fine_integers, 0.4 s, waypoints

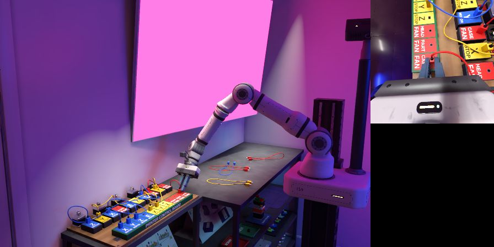R 352 -558 55, 66 0 -75, 1 -100 0, 11. Base. Camera 1651 300 654, -83 -53 -18, -54 84 0
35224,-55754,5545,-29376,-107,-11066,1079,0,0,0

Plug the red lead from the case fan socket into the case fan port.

35185,-55750,5529,-29399,-107,-10984,2479,-52,0,0
